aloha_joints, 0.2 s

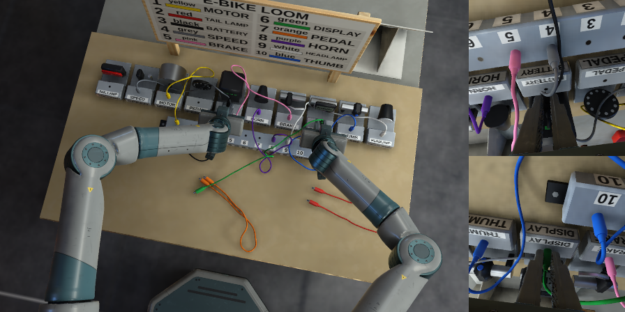R joints 73 37 -95 84 42 -53 67, 812 -241 872, 61 1 -79, 0 100 1, 12. L joints 89 14 -120 80 49 -52 92, 806 58 887, 61 0 -79, 0 100 0, 12. Torso joints 774. Base. Camera 340 -67 2308, 22 5 -98, 19 -98 -1
[1.546, 0.237, -2.095, 1.398, 0.856, -0.909, 1.605, 0.09, 1.278, 0.637, -1.661, 1.472, 0.725, -0.924, 1.171, 0.09, 0.774, 0.000, 0.000, 0.000]

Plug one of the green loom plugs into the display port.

[1.545, 0.237, -2.095, 1.394, 0.856, -0.907, 1.603, 0.00, 1.280, 0.640, -1.661, 1.478, 0.723, -0.930, 1.173, 0.00, 0.774, 0.000, 0.000, 0.000]
